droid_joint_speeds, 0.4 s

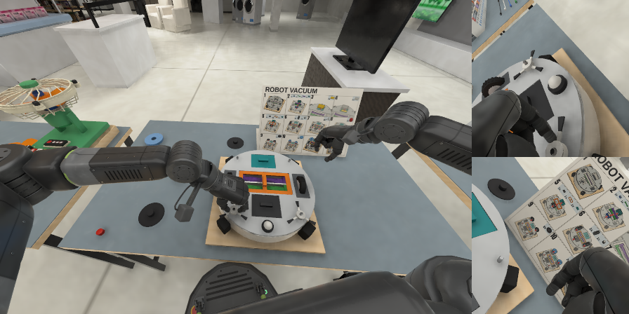R joints 77 94 -73 123 78 -56 23, 396 -391 983, 0 0 -100, 98 17 0, 21, tips 15 22 124, 15 72 125, 6 44 74, -10 40 66, -22 39 60. L joints 88 25 -94 119 91 -51 -14, 282 -55 929, 0 0 -100, 26 97 1, 11, tips 15 -28 124, 15 -64 125, 7 -44 64, -10 -43 56, -22 -42 51. Torso joints 292. Base. Head -11 46. Camera 90 -19 1380, 65 -14 -75, -20 -98 1

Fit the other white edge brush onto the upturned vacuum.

[0.00, 0.00, 0.00, 0.00, 0.00, 0.00, 0.00, 0.79, 0.000, 0.000, 0.000, 0.000, 0.000, 0.000, 0.000, 0.000, 0.000, 0.000, 0.000, 0.000, 0.000, 0.000, 0.000, -0.02, 0.00, -0.01, 0.00, -0.02, 0.01, -0.01, 1.00, 0.000, 0.000, 0.000, 0.000, 0.000, 0.000, 0.000, 0.000, 0.000, 0.000, 0.000, 0.000, 0.000, 0.000, 0.000, 0.000, 0.000, 0.000, 0.000, 0.00, 0.00]
